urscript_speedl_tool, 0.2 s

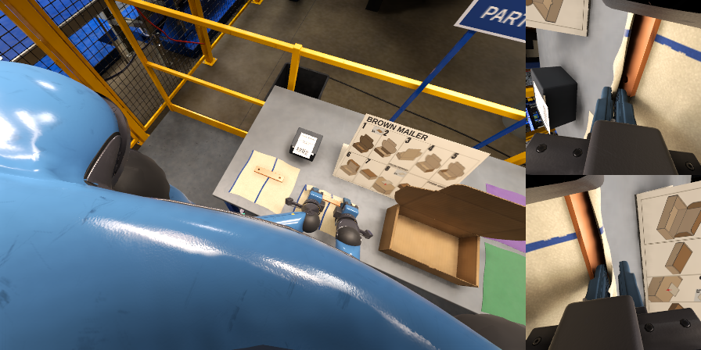R 346 836 233, 31 64 70, 27 -77 59, 17. L 224 839 287, 31 65 69, -27 76 -59, 7. Base. Camera 868, 0 92 40, 100 0 0

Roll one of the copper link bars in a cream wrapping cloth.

speedl(in_tool([-0.001, 0.007, 0.000, 0.00, 0.00, 0.00]), a=5) # right
rq_move(205) # right
speedl(in_tool([0.001, -0.007, 0.001, 0.01, -0.01, 0.01]), a=5) # left
rq_move(200) # left
set_base([0.000, 0.000, 0.00])
